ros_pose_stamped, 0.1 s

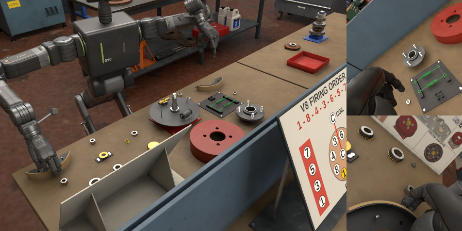R 512 -473 842, 0 -1 -100, 99 15 0, 32, tips 15 24 124, 23 71 125, 7 71 125, -10 40 60, -21 39 54. L 402 337 1043, 0 0 -100, -98 -17 0, 43, tips 14 -7 124, 15 -86 126, 6 -43 74, -10 -40 66, -21 -39 60. Base. Camera 1436 -537 1639, -68 44 -58, 56 83 -3
right_pose: {position: {x: 0.5116, y: -0.4730, z: 0.8416}, orientation: {x: 0.653, y: 0.758, z: -0.004, w: 0.001}}
right_gripper: {position: 0.0321}
right_thumb: {thumb_x: 0.0152, thumb_y: 0.0235, thumb_z: 0.1239}
right_index: {index_x: 0.0235, index_y: 0.0705, index_z: 0.1251}
right_middle: {middle_x: 0.0065, middle_y: 0.0706, middle_z: 0.1247}
right_ring: {ring_x: -0.0096, ring_y: 0.0398, ring_z: 0.0598}
right_little: {little_x: -0.0209, little_y: 0.0394, little_z: 0.0541}
left_pose: {position: {x: 0.4017, y: 0.3373, z: 1.0433}, orientation: {x: 0.766, y: -0.643, z: 0.002, w: 0.000}}
left_gripper: {position: 0.0430}
left_thumb: {thumb_x: 0.0144, thumb_y: -0.0067, thumb_z: 0.1242}
left_index: {index_x: 0.0147, index_y: -0.0863, index_z: 0.1257}
left_middle: {middle_x: 0.0062, middle_y: -0.0433, middle_z: 0.0740}
left_ring: {ring_x: -0.0102, ring_y: -0.0403, ring_z: 0.0658}
left_little: {little_x: -0.0212, little_y: -0.0395, little_z: 0.0598}
base: {forward: 0.0000, left: 0.0000, turn_left: 0.000}

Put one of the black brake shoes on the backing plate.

right_pose: {position: {x: 0.5119, y: -0.4732, z: 0.8423}, orientation: {x: 0.652, y: 0.758, z: -0.004, w: 0.001}}
right_gripper: {position: 0.0173}
right_thumb: {thumb_x: 0.0174, thumb_y: 0.0497, thumb_z: 0.1155}
right_index: {index_x: 0.0217, index_y: 0.0556, index_z: 0.1211}
right_middle: {middle_x: 0.0055, middle_y: 0.0566, middle_z: 0.1207}
right_ring: {ring_x: -0.0096, ring_y: 0.0408, ring_z: 0.0572}
right_little: {little_x: -0.0207, little_y: 0.0393, little_z: 0.0531}
left_pose: {position: {x: 0.4017, y: 0.3372, z: 1.0433}, orientation: {x: 0.766, y: -0.643, z: 0.003, w: 0.000}}
left_gripper: {position: 0.0434}
left_thumb: {thumb_x: 0.0144, thumb_y: -0.0065, thumb_z: 0.1242}
left_index: {index_x: 0.0146, index_y: -0.0857, index_z: 0.1257}
left_middle: {middle_x: 0.0062, middle_y: -0.0433, middle_z: 0.0741}
left_ring: {ring_x: -0.0102, ring_y: -0.0402, ring_z: 0.0656}
left_little: {little_x: -0.0209, little_y: -0.0395, little_z: 0.0600}
base: {forward: 0.0000, left: -0.0001, turn_left: 0.000}
